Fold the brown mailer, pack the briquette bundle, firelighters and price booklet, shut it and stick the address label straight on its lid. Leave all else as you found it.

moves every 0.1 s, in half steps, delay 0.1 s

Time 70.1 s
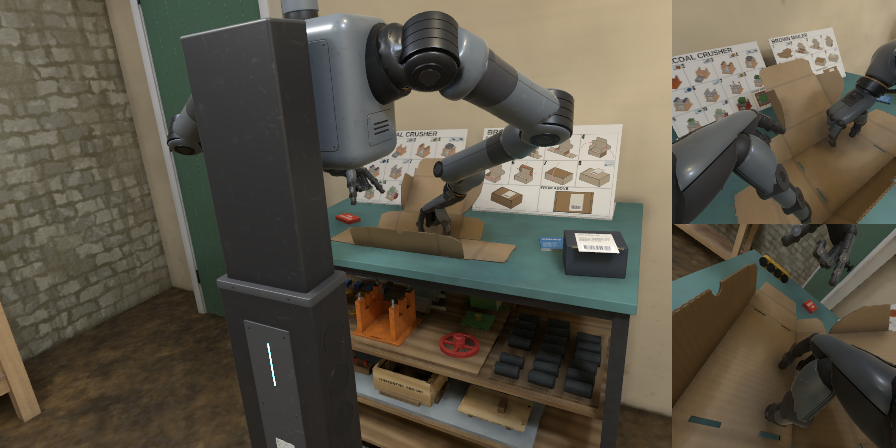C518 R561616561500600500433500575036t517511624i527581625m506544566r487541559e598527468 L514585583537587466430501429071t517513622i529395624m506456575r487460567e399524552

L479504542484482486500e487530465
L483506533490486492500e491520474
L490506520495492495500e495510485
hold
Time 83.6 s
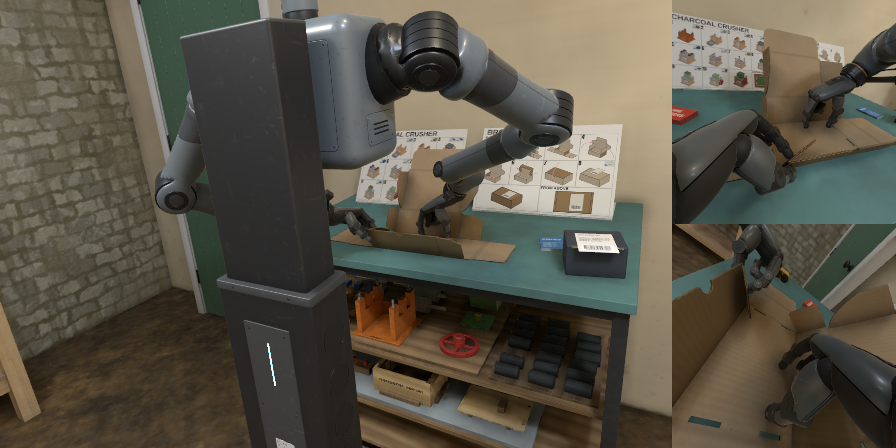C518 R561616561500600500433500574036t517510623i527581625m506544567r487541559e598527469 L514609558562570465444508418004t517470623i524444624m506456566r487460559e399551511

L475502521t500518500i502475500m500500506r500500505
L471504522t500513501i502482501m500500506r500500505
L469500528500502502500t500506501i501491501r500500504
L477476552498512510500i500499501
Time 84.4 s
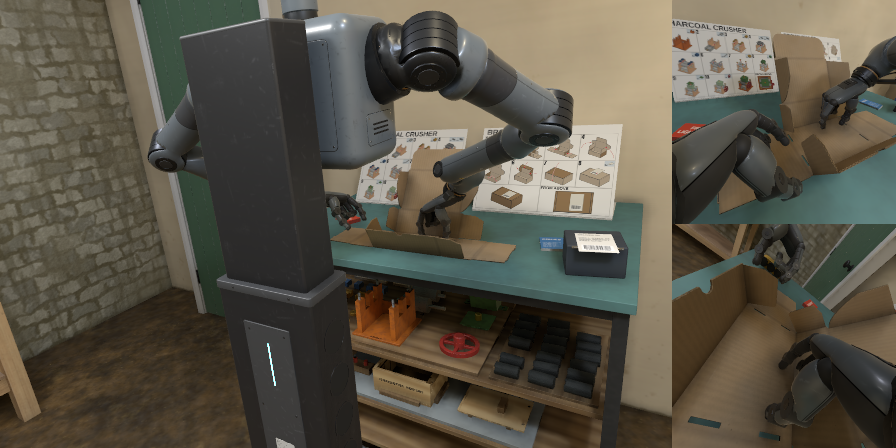C518 R561616561500600500433500575036t517510624i527581625m506544567r487541559e598527469 L503601573548577458431504428033t517487624i527420625m506456574r487460566e391528541

R508540491 L486468538530548513500
L486470536530548513500
L489474532528546512500
L495484523517530508500
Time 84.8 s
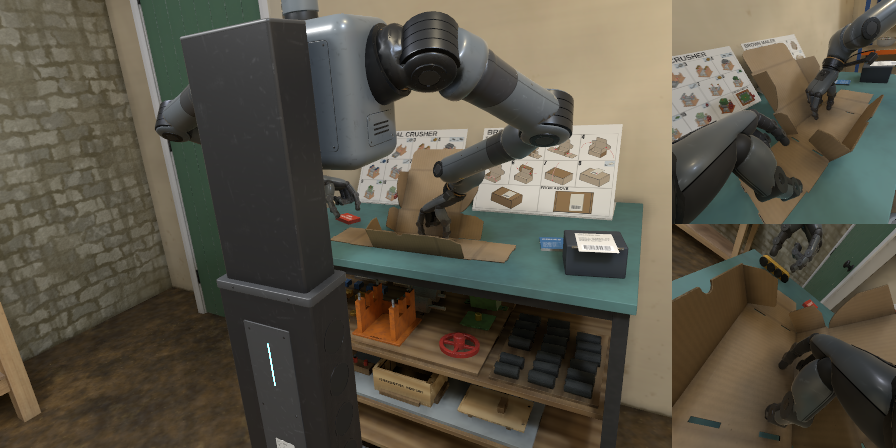C518 R561616561500600500433500574036t517510624i527581625m506544567r487541559e598527469 L498594581525590465410508457033t517487624i527420625m506456575r487460567e394514552

hold
hold
hold
hold
hold
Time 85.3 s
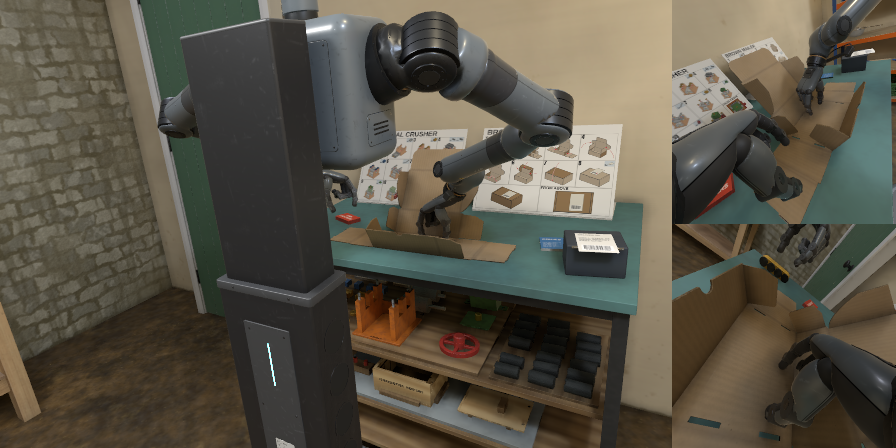C518 R561616561500600500433500574036t517510624i527581625m506544567r487541559e598527469 L496591583518593469405508470033t517487624i527420625m506456575r487460567e395512554

hold
L505506505
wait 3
Lt500501500i500498501
Lt500506500i501492501
Lt500515500i502486501
Lt500520499i502479498
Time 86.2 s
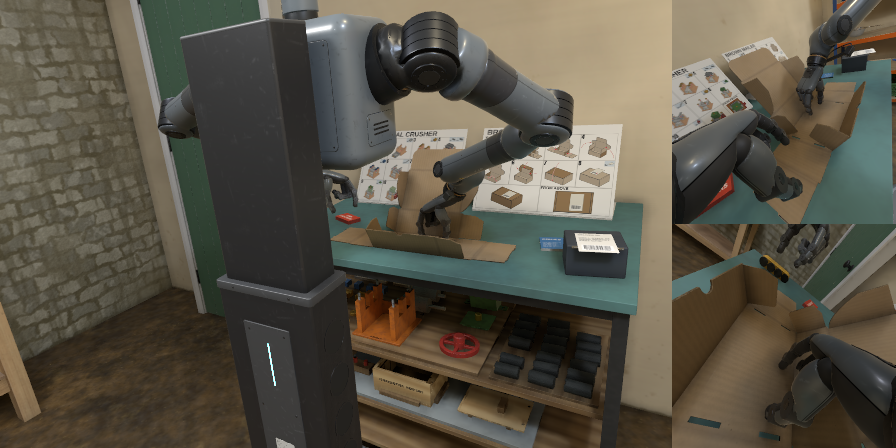C518 R561616561500600500433500574036t517510624i527581625m506544567r487541559e598527469 L496591583518593469405508470036t517489624i527417626m506456575r487460567e395513554

Lt500518498i501485498
Lt500512498i501490498
hold
hold
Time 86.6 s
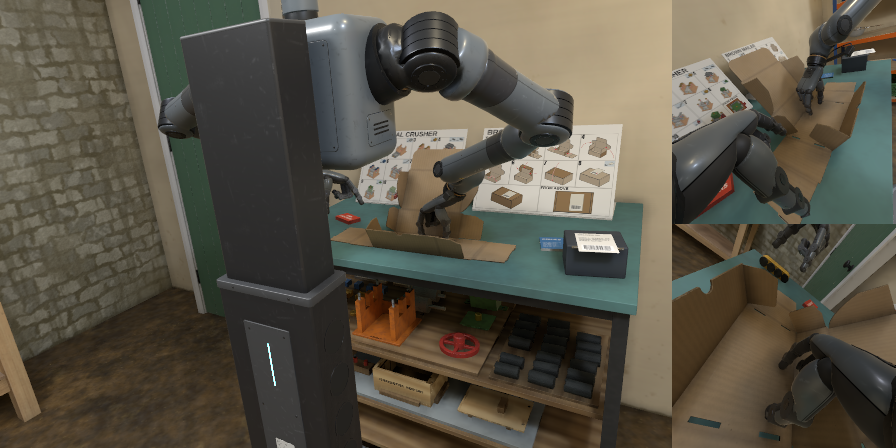C518 R561616561500600500433500574036t517510624i527581625m506544567r487541559e598527469 L496591583518593469405508470067t517510623i529397624m506456575r487460567e395513554

hold
L505506513508518500500t500495501i499509501
L506510522515534495500t500490502i499511501
L504510528516540493500t500489501i499511500
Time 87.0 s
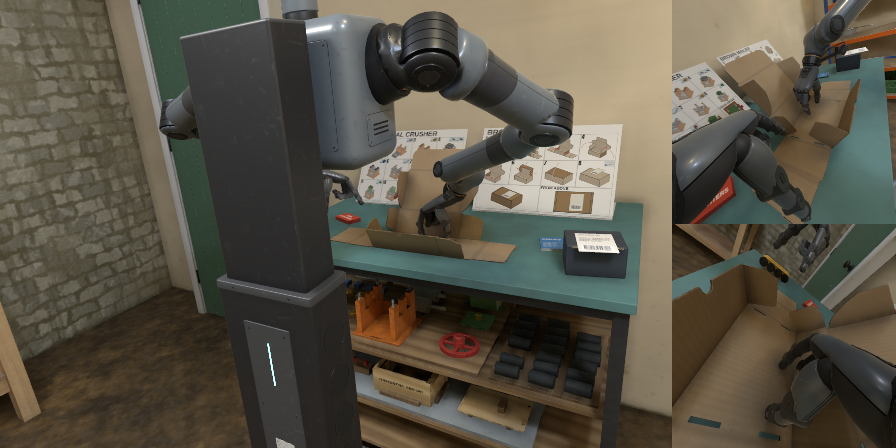C518 R561616561500600500433500575036t517510624i527581625m506544567r487541559e598527469 L496592584516595472403510479065t517510623i528401625m506456575r487460567e395513554

L504510528516540493500t500488499i499511494
L505510526518540494500t500489493i499512489
L505512526518542494500t500488487i499512485
L505512526517542496500t500489486i500504493
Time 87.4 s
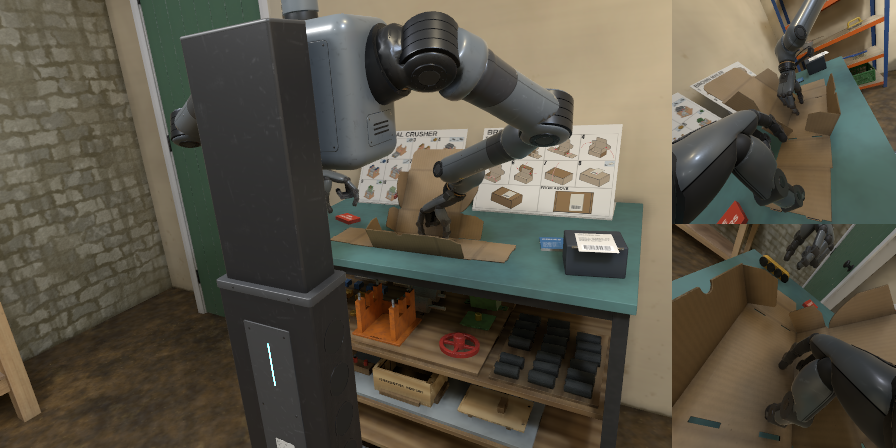C518 R561616561500600500433500574036t517510624i527581625m506544567r487541559e598527469 L496594589514597480402516510041t517494620i527418617m506456575r487460567e400520556

L503514525517540496500t500496493i500503495
L499524522515538495500t500498498i500500499
L496536518515536497500t500499502i500504498m500500499r500500499
L494546511512530501500t500498498i500501499m500500501r500499500
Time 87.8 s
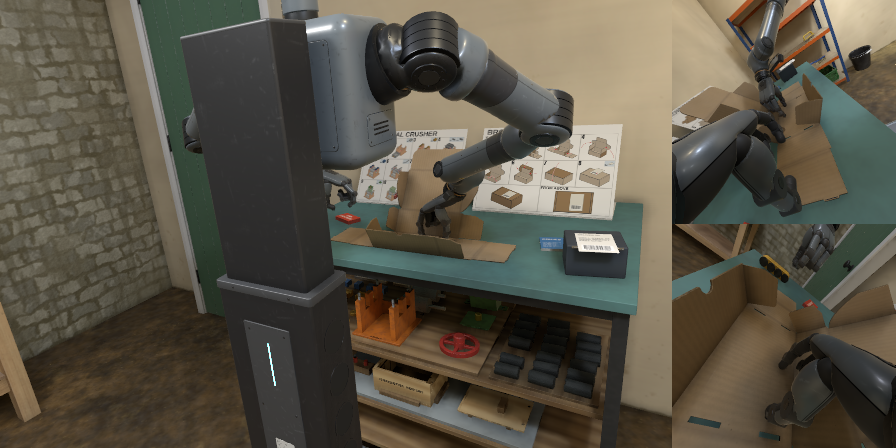C518 R561616561500600500433500574036t517510624i527581625m506544567r487541559e598527469 L496597593513598488410517540031t517487610i527422610m506456575r487460567e407524558

L492552507508524502500t500498500i500502500m500500499r500500499
L497550505504516501500t500499497i500499499m500500501r500500501
L501546504502508502500
L503542505502502502500
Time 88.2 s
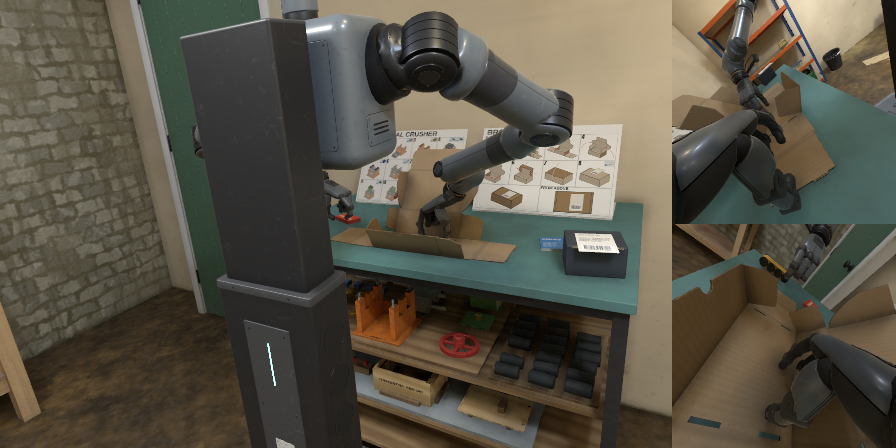C518 R561616561500600500433500574036t517510624i527581625m506544567r487541559e598527469 L494607594512599492418514555028t517484609i527423609m506456575r487460566e412529559

L503542505e514510501
L503542505
L505538505
L503524503
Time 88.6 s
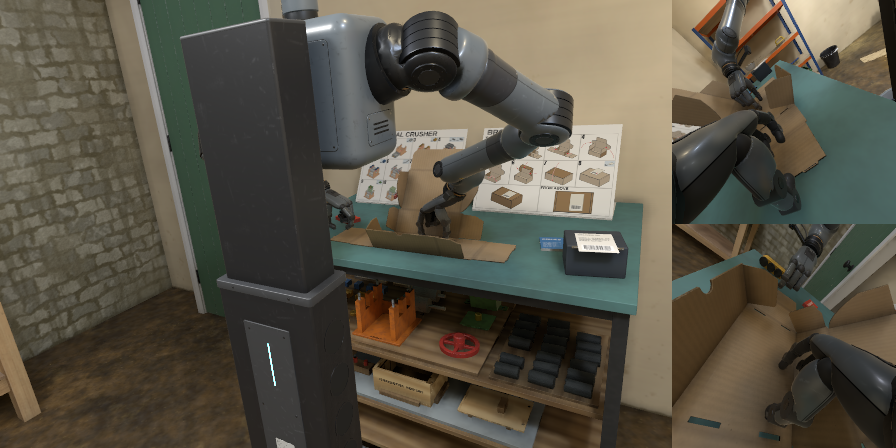C518 R561616561500600500433500574036t517510624i527581625m506544567r487541559e598527469 L494615594511599492418513555029t517484608i527422608m506456575r487460567e416532559

L503510503
L503504505
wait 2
L505508507
L505514507
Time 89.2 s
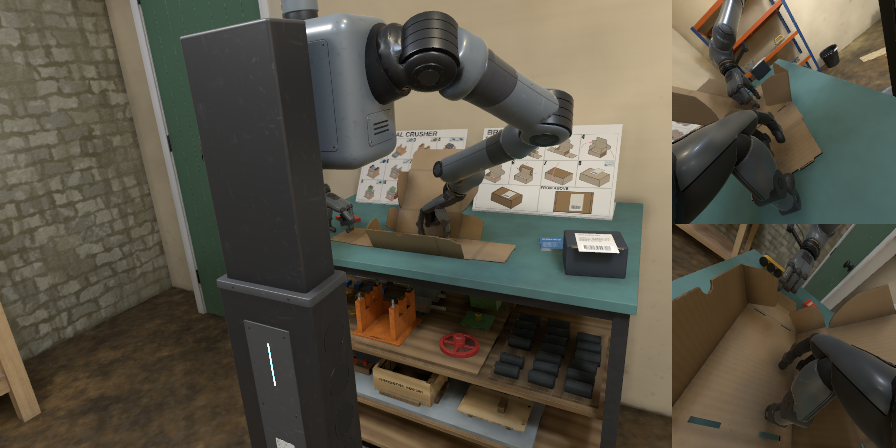C518 R561616561500600500433500574036t517510624i527581625m506544567r487541559e598527469 L493617594511599493418513555029t517484608i527422608m506456575r487460567e417533558

L505516505
L505514505
L503514507
L503516505
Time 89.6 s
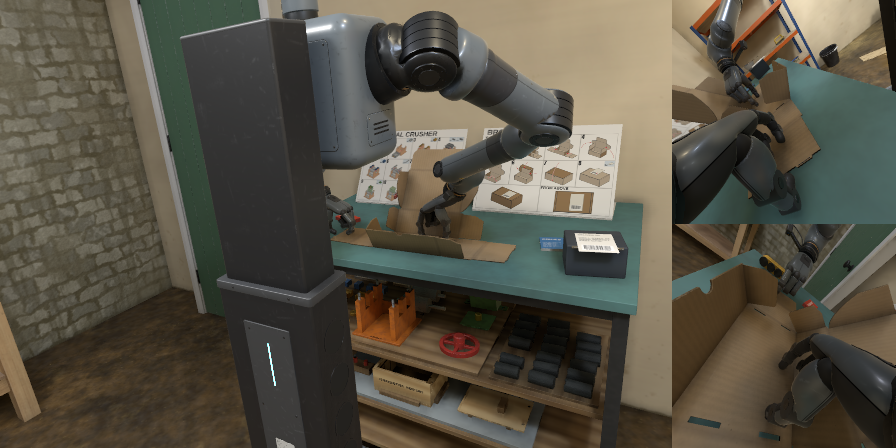C518 R561616561500600500433500574036t517510624i527581625m506544567r487541559e598527469 L494619594511599493418513555029t517484608i527422608m506456575r487460567e418535558

L503504503
hold
Lt500501500
L505504505
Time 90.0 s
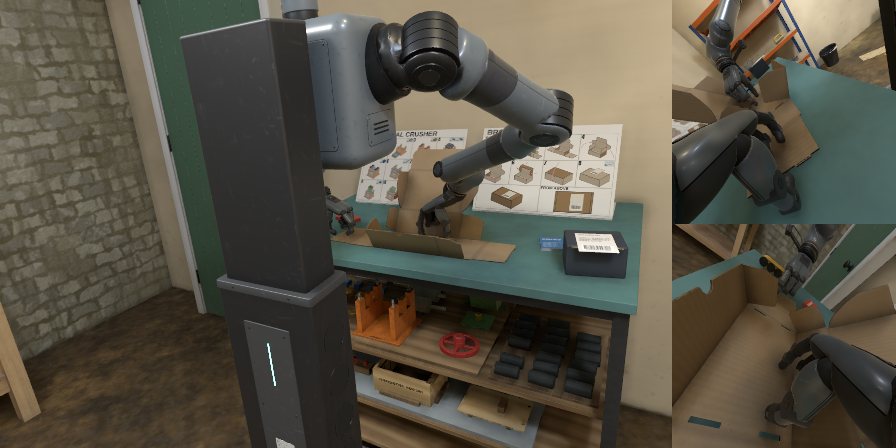C518 R561616561500600500433500574036t517510624i527581625m506544567r487541559e598527469 L493619594511599493418513555029t517484608i527422608m506456575r487460567e418535558

hold
hold
L510504502498500500500
L516506499
L521506496498500500500
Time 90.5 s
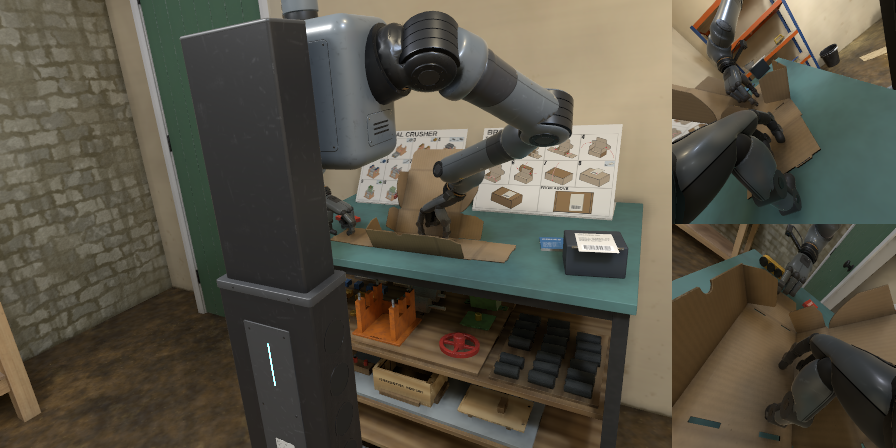C518 R561616561500600500433500574036t517510624i527581625m506544567r487541559e598527469 L494619594511599492418514555029t517485608i527422608m506456575r487460567e418535558

L520506494
L515504497
L515504497t499499500
L513500497
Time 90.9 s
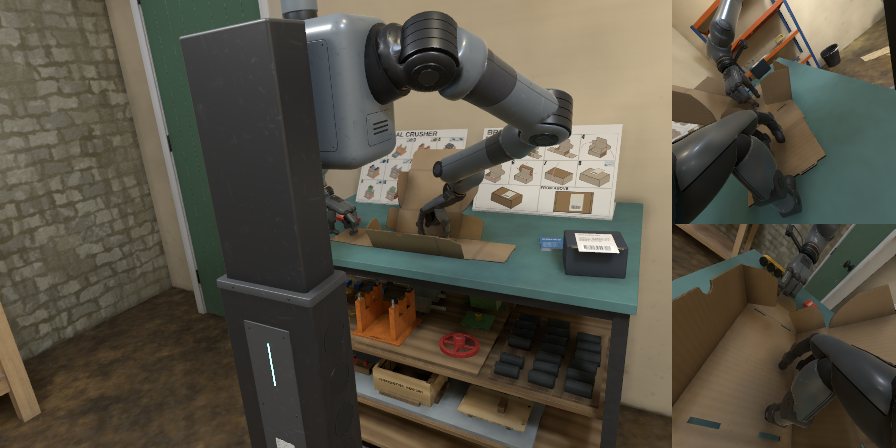C518 R561616561500600500433500574036t517510624i527580625m506544567r487541559e598527469 L496619593511599492418513555031t517487608i527422608m506456575r487460567e419535558

L513494497t499497500
L513486499t500496499
R508540490 L517478497498500498500t500496498
L519470496495500495500t500495497
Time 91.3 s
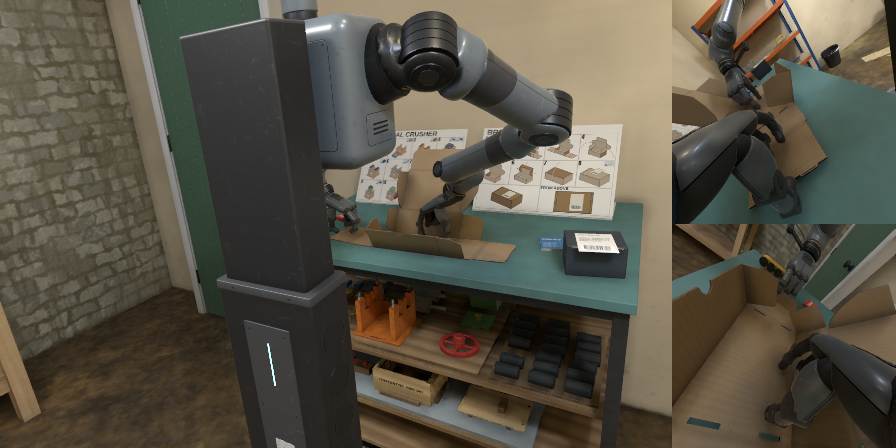C518 R561616561500600500433500574036t517509624i527580625m506544567r487541559e598527469 L496616593511599492417514555032t517488610i527422608m506456575r487460567e418535558

L522464492492500490500
L527462489487502483500t500494497
L532464486484502478500t499494497
L536468483482502478500
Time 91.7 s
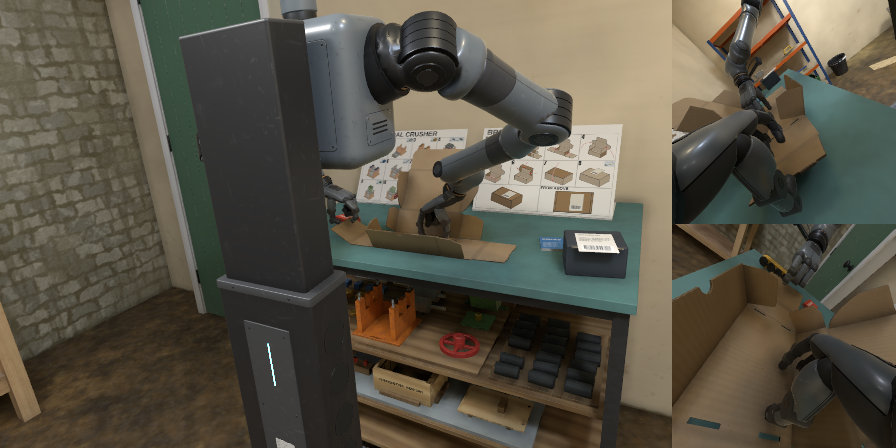C518 R561616561500600500433500575036t517510624i527580625m506544567r487541559e598527469 L499608592520597487419524554030t518486608i527422608m506456575r487460567e415533558

L539476480484502478500
L541502478487500483500
L537526479490500490500t498501500
L525534487t498502501
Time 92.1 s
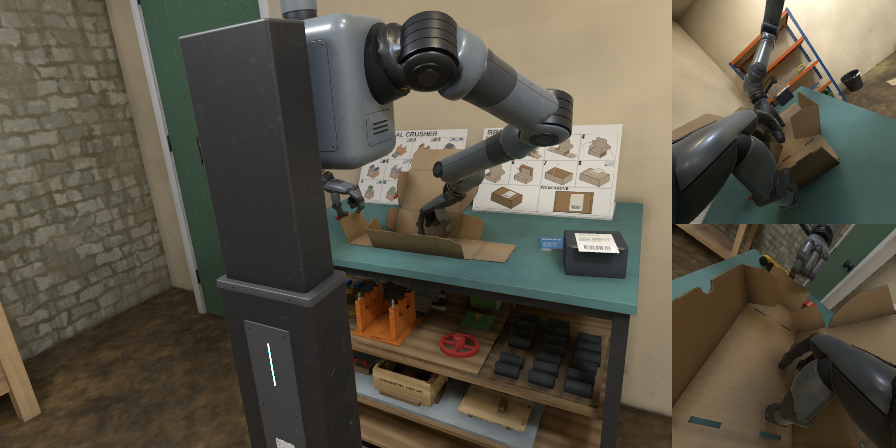C518 R561616561500600500433500575036t517511623i527581625m506544567r487541559e598527468 L505602587533592479423539551024t518479605i527422608m506456575r487460567e416535557

L514516501t499503501
R508542491 Lt499503501e501496504
R506540491 L501502504t500503501
Lt500503501
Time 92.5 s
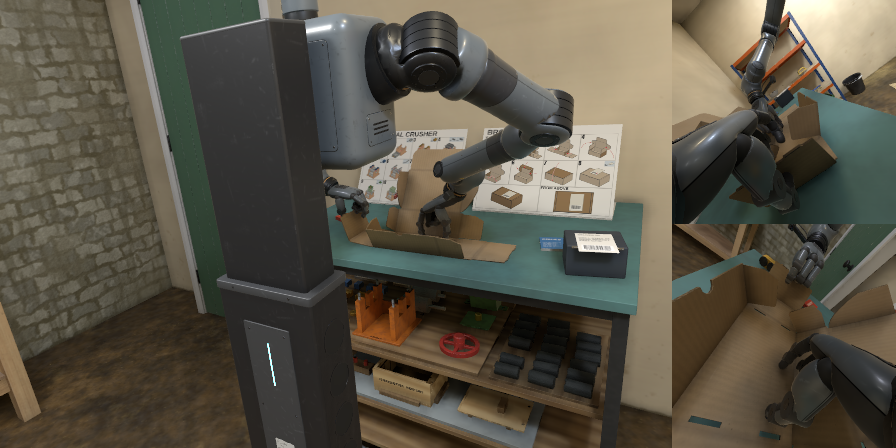C518 R561616561500600500433500575036t517511623i527581625m506544567r487541559e598527468 L507605586534591477424541551028t516483607i527422608m506456575r487460567e418537556

hold
hold
Lt501500500
hold
L507508504
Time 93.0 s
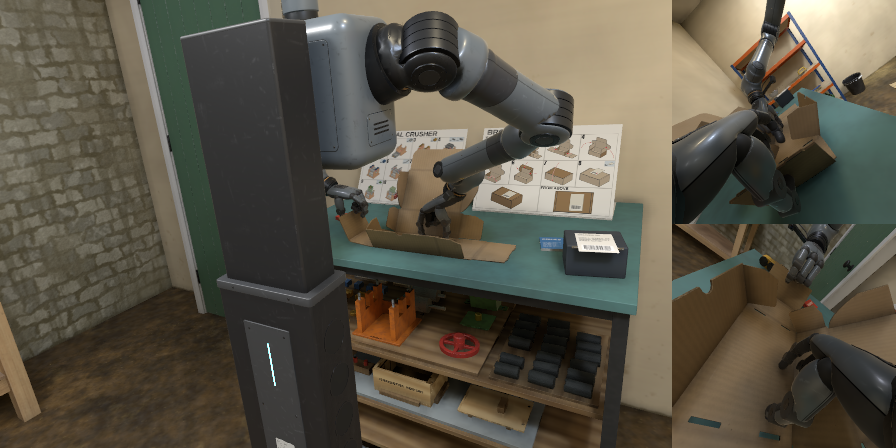C518 R561616561500600500433500575036t517510624i527581625m506544567r487541559e598527468 L507605586534591477424541551030t516486608i527422608m506456575r487460567e418537556

R508540491 L512524501502500502500
L515536497503500505500
L515538497t500499500
L517528497
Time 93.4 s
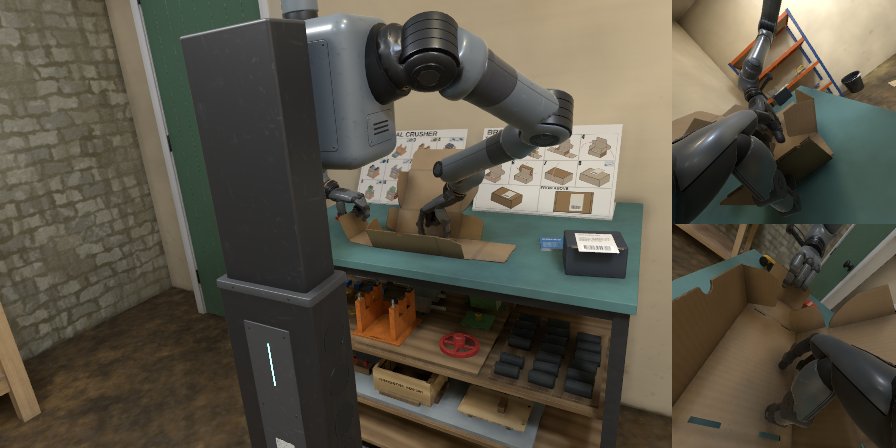C518 R561616561500600500433500575036t517510624i527581625m506544567r487541559e598527469 L508609585532592478423539551030t517486608i527422608m506456575r487460567e420538556

L515508497501500504500
L517488496506500511500
L520474492514500521500t500499500
L524466485518500528500
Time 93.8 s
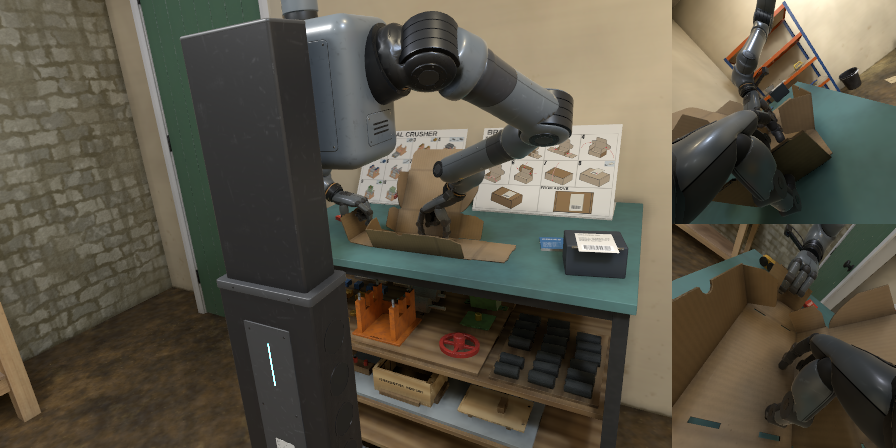C518 R561616561500600500433500574036t517510624i527580625m506544567r487541559e598527469 L510611584529594481422535552030t517485608i527422608m506456575r487460567e420539556

L527466479518500528500e486456526
L528468473516500528500t501498499
L531468470515500524500
L534470466512500519500
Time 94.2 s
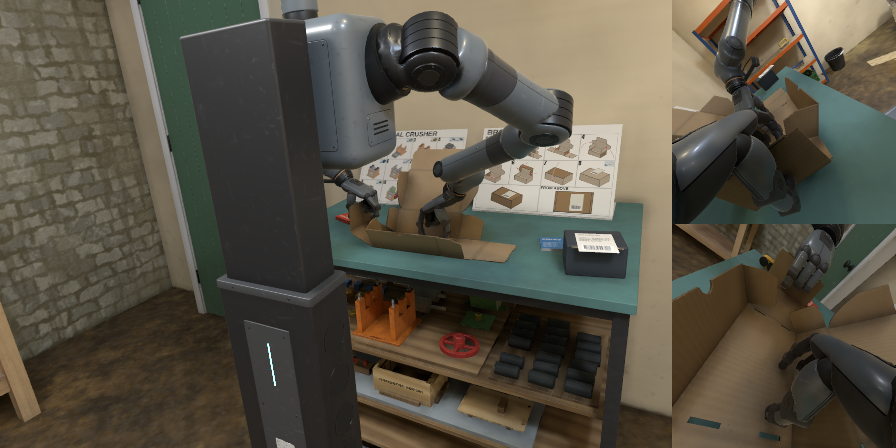C518 R561616561500600500433500574036t517510624i527580625m506544567r487541559e598527469 L514603579509599494417511555030t516485608i527422608m506456575r487460567e418530561

L536476467506498511500
L539480470r500500499
L543486472500500500500t502499499
L532492482498500498500
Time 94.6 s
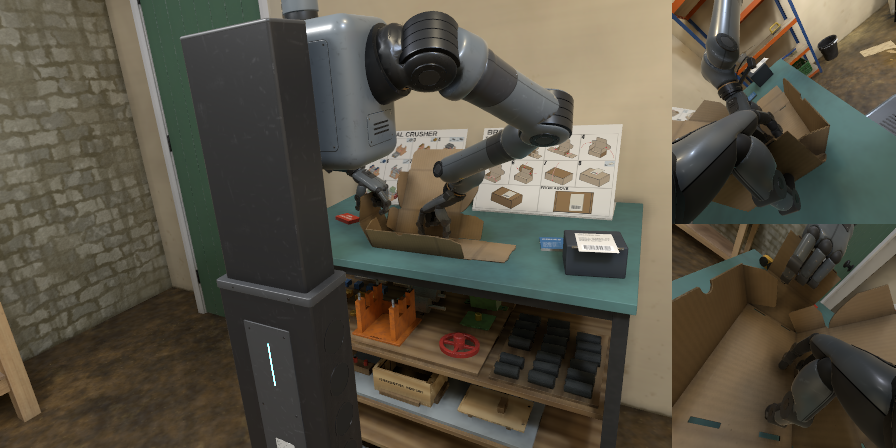C518 R561616561500600500433500574036t517510624i527581625m506544567r487541559e598527469 L520597572500600500417500555029t517484608i527422608m506456575r487459567e421528564

L486498516490500490500t501500500r500501500
L439498546484500478500
L415488564480500471500
L422468561478500471500
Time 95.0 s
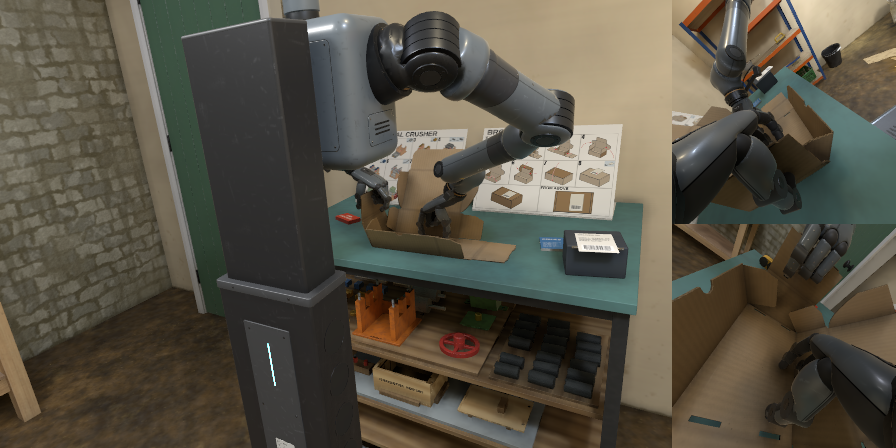C518 R561616561500600500433500574036t517511623i527581625m506544567r487541559e598527469 L517595574508600494417510555028t518484607i527422608m506456575r487460566e416528562

L455432539482500478500t499501500
L488412518489500485500e469464500
L503440507e485474503
hold
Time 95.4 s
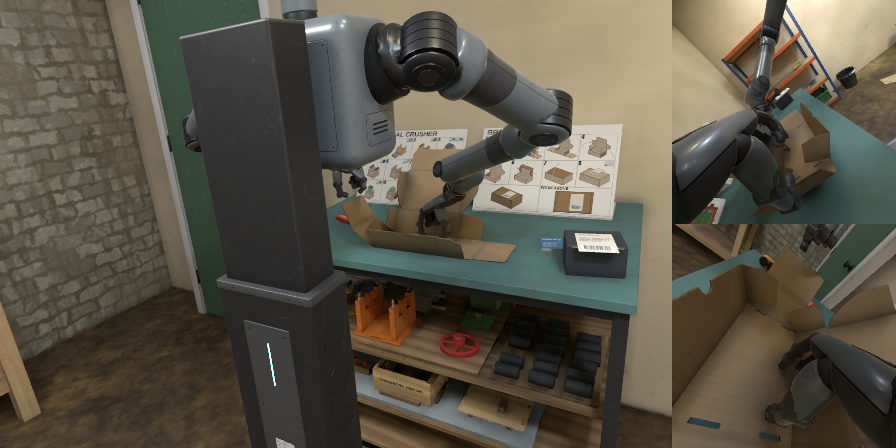C518 R561616561500600500433500575036t517510624i527580625m506544567r487541559e598527469 L506581581526595483421531553029t518485608i527422608m506456575r487460566e406522559

hold
hold
Li500500501
Lt500502504i500496506
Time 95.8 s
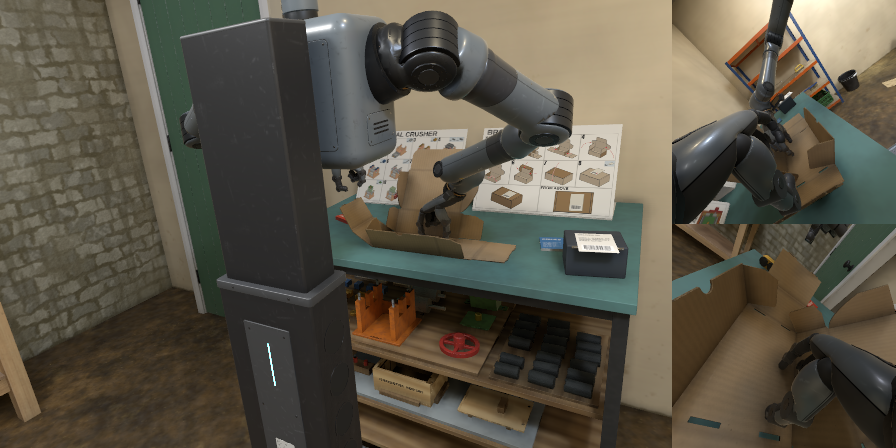C518 R561616561500600500433500574036t517510624i527581625m506544567r487541559e598527469 L506579581526595483421531553029t517485608i527422608m506456575r487460566e406521559

Lt500509512i501487514
Lt500520514i502478514
Lt500523510i502481509
Lt500519503
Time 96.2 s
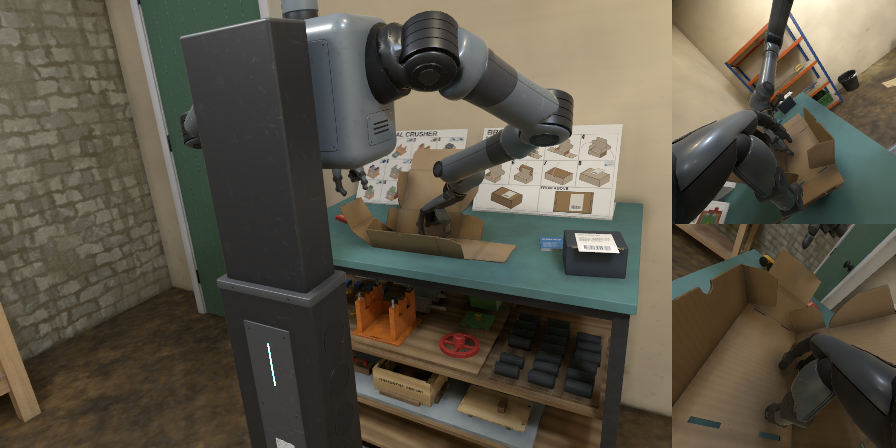C518 R561616561500600500433500574036t517510624i527581625m506544567r487541559e598527469 L506579581526595483421531553053t517499621i528403624m506456575r487460566e406521559

hold
Li500497499
hold
R506532489i500496500m500500501r500500501 Lt500497501i500505501
R501500486t500505500i500498500m500500503r500500503 Lt500491502i499512501
R498468479498502502500t500501500i500499500m500500506r500499505 L507502504501496504500t500489502i499515501
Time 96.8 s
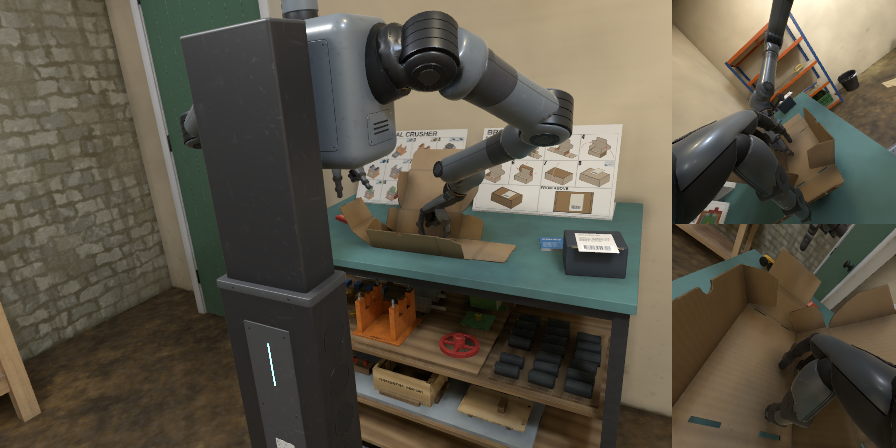C518 R561616561500600500433500575035t517511624i527581625m506544567r487541559e598527468 L506579581526595483421531553070t517512622i529396624m506456575r487460566e406521559

R507442475499510506500t500496500i500502500m500500506r500500506 L520498494510484521500t500489501i499511500
R520440463495520513500i500503500m500500505r500499505 L533496480517470534500t500489500i499511500
R542458448491534523500t500497500 L543496472519464537500t500491500i500504500
R560476439487546530500i500501500 L554504469518460532500t500490500i500504500
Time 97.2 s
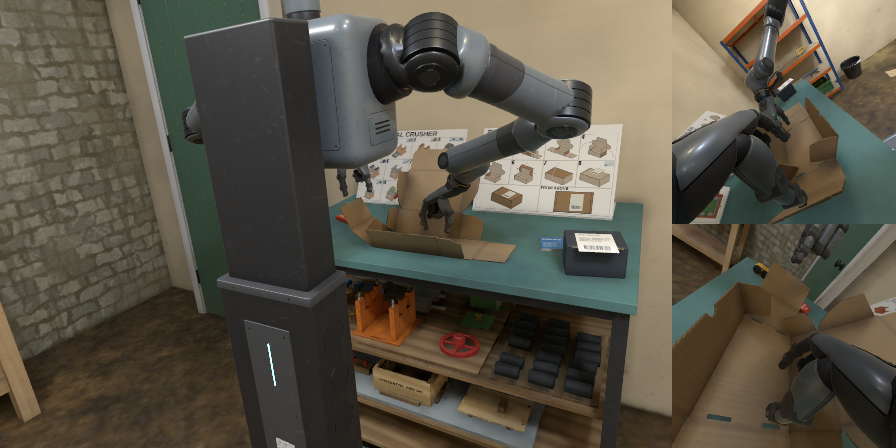C518 R563607555495600497439499580035t517511624i527581625m506544574r487541566e603522460 L510579581514599490412517545047t517498624i527413625m506456575r487460566e406517561

R571486437487550532500 L572520460510454521500t500501500m500500499
R570488439487552534500e514466425 L587534449505450507500t500497500i500508500m500500498r500499499
R567486455489552534500 L588544443502450500500t500499500i500502500m500500499r500499500
R566486477491552533500 L581554446502452498500t500499500
